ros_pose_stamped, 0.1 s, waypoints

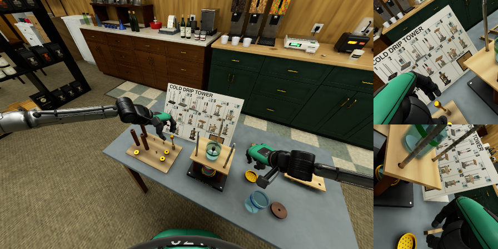R 378 -278 873, 11 -22 -97, 89 45 0, 6, tips 15 32 124, 16 62 126, 7 43 74, -10 40 66, -22 39 59. L 481 82 942, -7 -15 -99, -83 56 -3, 36, tips 15 -21 124, 24 -73 125, 6 -72 125, -10 -40 66, -21 -40 59. Base. Head 0 43. Camera 103 0 1389, 70 0 -72, 0 -100 0
right_pose: {position: {x: 0.3783, y: -0.2784, z: 0.8726}, orientation: {x: 0.522, y: 0.844, z: -0.065, w: 0.103}}
right_gripper: {position: 0.0056}
right_thumb: {thumb_x: 0.0153, thumb_y: 0.0320, thumb_z: 0.1239}
right_index: {index_x: 0.0155, index_y: 0.0618, index_z: 0.1256}
right_middle: {middle_x: 0.0067, middle_y: 0.0435, middle_z: 0.0740}
right_ring: {ring_x: -0.0101, ring_y: 0.0402, ring_z: 0.0657}
right_little: {little_x: -0.0215, little_y: 0.0388, little_z: 0.0594}
left_pose: {position: {x: 0.4811, y: 0.0817, z: 0.9418}, orientation: {x: 0.464, y: -0.882, z: 0.051, w: 0.069}}
left_gripper: {position: 0.0362}
left_thumb: {thumb_x: 0.0147, thumb_y: -0.0213, thumb_z: 0.1243}
left_index: {index_x: 0.0240, index_y: -0.0726, index_z: 0.1252}
left_middle: {middle_x: 0.0064, middle_y: -0.0724, middle_z: 0.1254}
left_ring: {ring_x: -0.0100, ring_y: -0.0402, ring_z: 0.0657}
left_little: {little_x: -0.0212, little_y: -0.0396, little_z: 0.0593}
base: {forward: 0.0000, left: 0.0000, turn_left: 0.000}
head: {pan: 0.002, tilt: 0.752}

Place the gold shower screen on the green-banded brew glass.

right_pose: {position: {x: 0.3747, y: -0.3076, z: 0.8022}, orientation: {x: 0.567, y: 0.813, z: -0.079, w: 0.107}}
right_gripper: {position: 0.0061}
right_thumb: {thumb_x: 0.0152, thumb_y: 0.0322, thumb_z: 0.1239}
right_index: {index_x: 0.0151, index_y: 0.0613, index_z: 0.1256}
right_middle: {middle_x: 0.0066, middle_y: 0.0435, middle_z: 0.0741}
right_ring: {ring_x: -0.0101, ring_y: 0.0401, ring_z: 0.0657}
right_little: {little_x: -0.0209, little_y: 0.0388, little_z: 0.0589}
left_pose: {position: {x: 0.4806, y: 0.0818, z: 0.9413}, orientation: {x: 0.464, y: -0.881, z: 0.050, w: 0.073}}
left_thumb: {thumb_x: 0.0149, thumb_y: -0.0217, thumb_z: 0.1243}
left_index: {index_x: 0.0240, index_y: -0.0727, index_z: 0.1252}
left_middle: {middle_x: 0.0064, middle_y: -0.0724, middle_z: 0.1253}
left_ring: {ring_x: -0.0101, ring_y: -0.0404, ring_z: 0.0653}
left_little: {little_x: -0.0210, little_y: -0.0394, little_z: 0.0578}
head: {pan: -0.001, tilt: 0.750}
